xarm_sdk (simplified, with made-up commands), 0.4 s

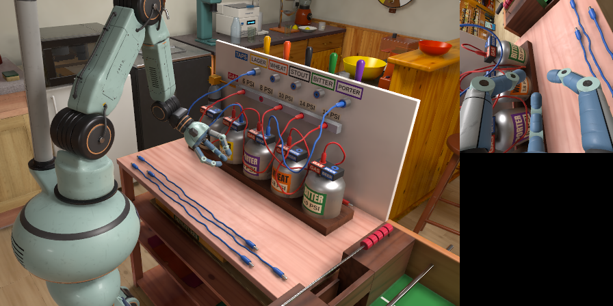R 397 -72 224, 38 -75 -54, -34 43 -84, 36, tips 0 -26 147, 22 13 146, -23 13 146. Base. Camera -305 -945 844, 57 67 -47, 78 -63 3
arm.set_servo_cartesian([397.3, -71.9, 223.6, -122.9, -5.2, -149.9])
arm.set_gripper_position(216)
arm.move_thumb(0.0, -25.8, 147.0)
arm.move_index(22.3, 13.2, 146.3)
arm.move_middle(-22.9, 13.2, 146.3)
base.move(0.0, 0.0, 0.0)

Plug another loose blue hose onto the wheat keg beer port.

arm.set_servo_cartesian([380.2, -150.3, 163.1, -125.6, -5.2, -161.9])
arm.move_thumb(0.0, -25.9, 147.0)
arm.move_index(22.8, 13.1, 146.4)
arm.move_middle(-23.4, 13.2, 146.3)
